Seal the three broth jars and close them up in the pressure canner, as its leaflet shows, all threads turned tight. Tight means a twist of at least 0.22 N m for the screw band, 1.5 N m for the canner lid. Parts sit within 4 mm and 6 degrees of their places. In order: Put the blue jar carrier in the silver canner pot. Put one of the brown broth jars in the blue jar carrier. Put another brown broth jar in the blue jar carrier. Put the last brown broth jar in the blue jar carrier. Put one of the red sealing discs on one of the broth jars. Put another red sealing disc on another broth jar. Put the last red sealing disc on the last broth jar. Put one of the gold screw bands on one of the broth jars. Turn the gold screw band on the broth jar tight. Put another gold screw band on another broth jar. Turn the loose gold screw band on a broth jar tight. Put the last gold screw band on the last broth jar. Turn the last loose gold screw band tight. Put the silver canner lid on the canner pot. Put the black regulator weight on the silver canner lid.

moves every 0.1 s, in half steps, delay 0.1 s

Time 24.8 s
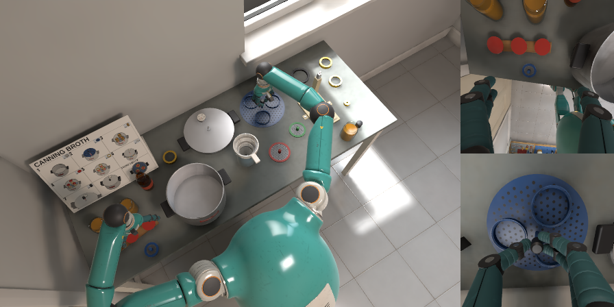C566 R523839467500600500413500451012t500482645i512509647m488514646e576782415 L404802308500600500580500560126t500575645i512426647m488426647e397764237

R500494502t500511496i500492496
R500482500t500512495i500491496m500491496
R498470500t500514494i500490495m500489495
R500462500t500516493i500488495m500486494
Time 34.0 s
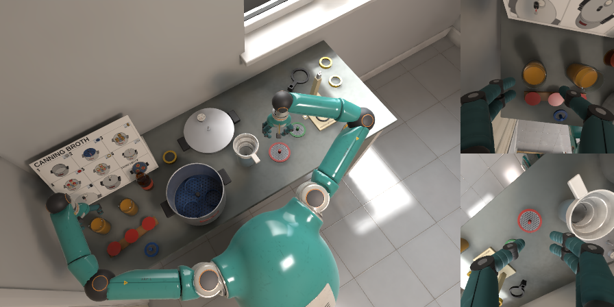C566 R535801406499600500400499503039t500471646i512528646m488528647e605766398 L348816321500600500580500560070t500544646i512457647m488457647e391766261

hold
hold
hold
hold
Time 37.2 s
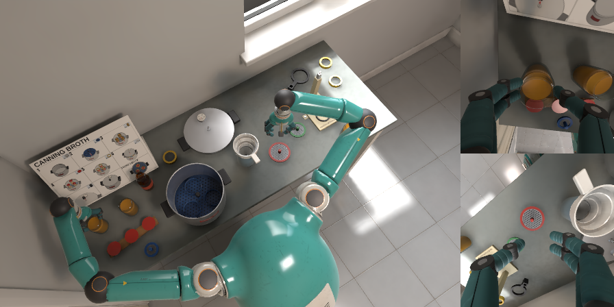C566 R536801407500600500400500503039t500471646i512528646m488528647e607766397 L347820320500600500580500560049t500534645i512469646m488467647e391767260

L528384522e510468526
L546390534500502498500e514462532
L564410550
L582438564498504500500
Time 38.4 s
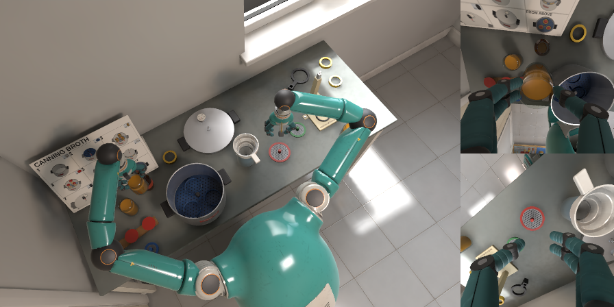C566 R536801407500600500400500503039t500471646i512528646m488528647e607766397 L403788355500600500584500555049t500534645i512469646m488467647e400749283

L620484538e530474544
L620482534500504498500e534474546
L616488528500504498500e536476544
L608496524500504498500e536480542
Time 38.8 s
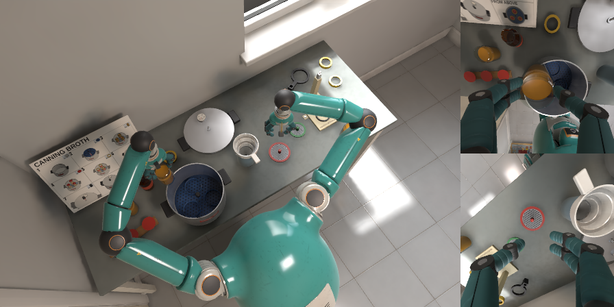C566 R536801407500600500400500503039t500471646i512528646m488528647e607766397 L429785363500600500585500552049t500534645i512469646m488467647e408744293

L586516518
L558544512
L530568506
L510582502
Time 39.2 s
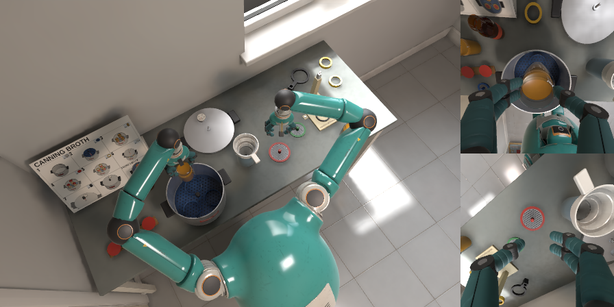C566 R537801407500600500400500503039t500471646i512528646m488528647e607766397 L442792366500600500586500551049t500534645i512469646m488467647e411743299

L500586502e482526504
L498588500e484526504
L500580500e486526506
L500566500
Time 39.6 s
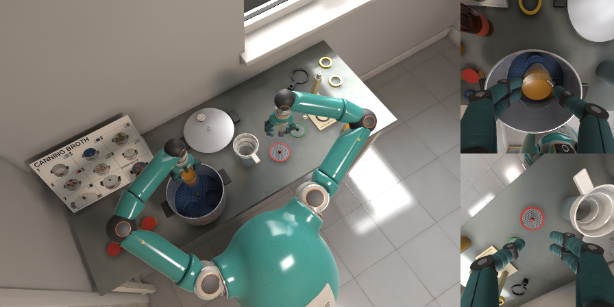C566 R536801407500600500400500503039t500471646i512528646m488528647e607766397 L443811366500600500586500551049t500534645i512469646m488467647e408749300

L500540500
L500516498
hold
hold
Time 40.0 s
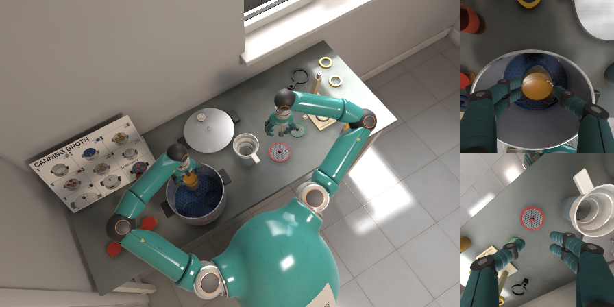C566 R536801407500600500400500503039t500471646i512528646m488528647e607766397 L443819366500600500586500551049t500534645i512469646m488467647e406753302

hold
hold
L496516502
L492532504
L492538504
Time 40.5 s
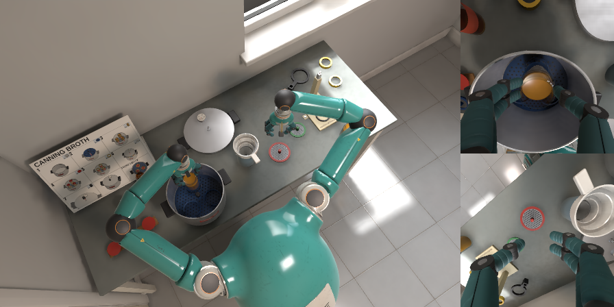C566 R536801407500600500400500503039t500471646i512528646m488528647e607766397 L442822366501600500586500551049t500534645i512469646m488467647e405755302

L496532502
L500528500
L500524498
L500512500
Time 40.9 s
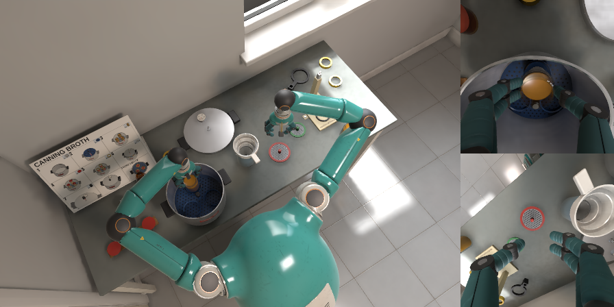C566 R536801407500600500400500503039t500471646i512528646m488528647e607766397 L441829366500600500586500551049t500534645i512469646m488467647e404757303

L500502500
hold
hold
Lt500488498i500509499m500511498
Lt500499500i500501500m500501500
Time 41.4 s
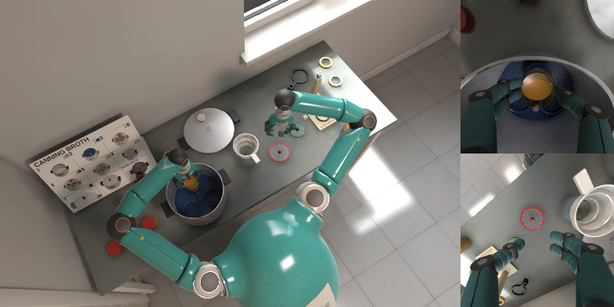C566 R536801407500600500400500503039t500471646i512528646m488528647e607766397 L441830366500600500586500551049t500534645i512469646m488467647e404758303

Lt500501500i500499500m500498500
L500494500t500502500i500497500m500497500
L500478500t500503500i500496500m500496500
L500458500t500507500i500491500m500493500
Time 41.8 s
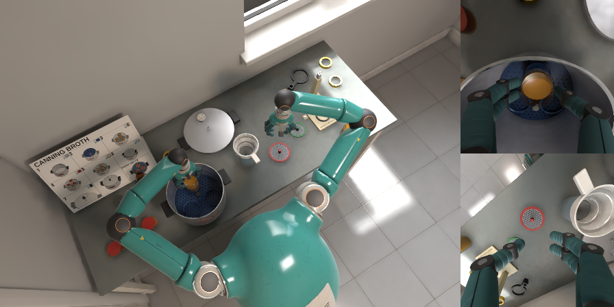C566 R536801407500600500400500503039t500471646i512528646m488528647e607766397 L441829366500600500586500551054t500537646i512467647m488464647e404758303

L500432498t500509500i500490500m500493500e512466488
L498412498t500506500i500493500
L484416494
L464432486500504500500
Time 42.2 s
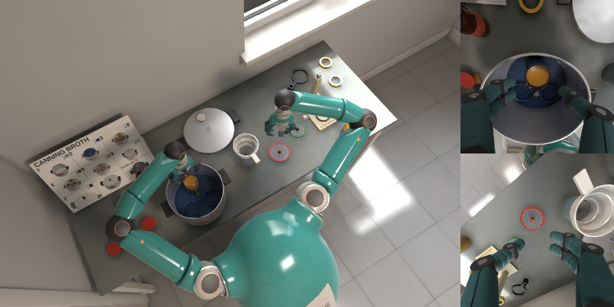C566 R537801407500600500400500503039t500471646i512528646m488528647e607766397 L440811366500600500586500551070t500544646i512458647m488457647e406750299

L432454474500524500500
L406474464500546502500
L390492458500558502500e464522436
L384502456500562500500e468522434
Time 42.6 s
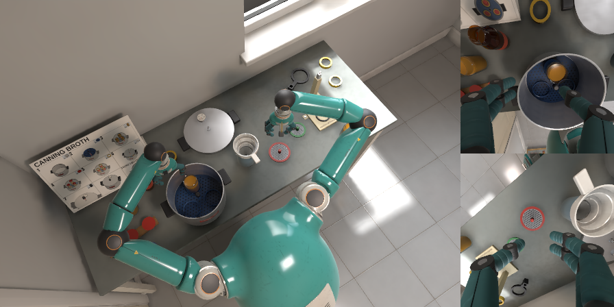C566 R536801407500600500400500503039t500471646i512528646m488528647e607766397 L421804359500600500597500525070t500544646i512458647m488457647e400753288

L384506456500562500500
R500500500 L384506456500562500500
L384508458500562502500
L388512458500560502500
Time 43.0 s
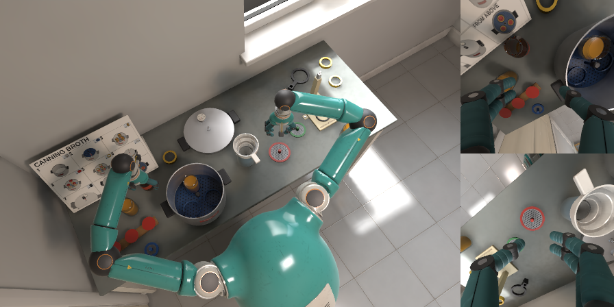C566 R536801407500600500400500503039t500471646i512528646m488528647e607766397 L399805350501600500599499485070t500544646i512458647m488457647e395758278

L396524460500552502500e488520464
L410538466500538502500
L442546478500522502500
L474544490500508500500
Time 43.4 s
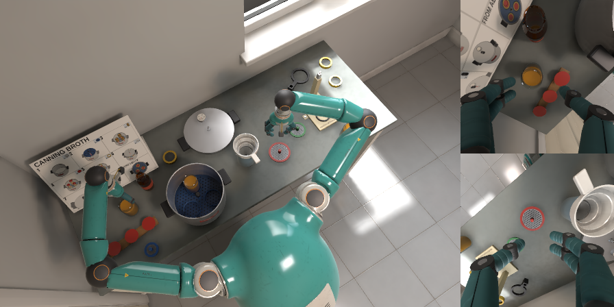C566 R536801407500600500400500503039t500471646i512528646m488528647e607766397 L377813341500600500588500452070t500544646i512458647m488457647e391764269

L492526498
L498510500
hold
hold
hold
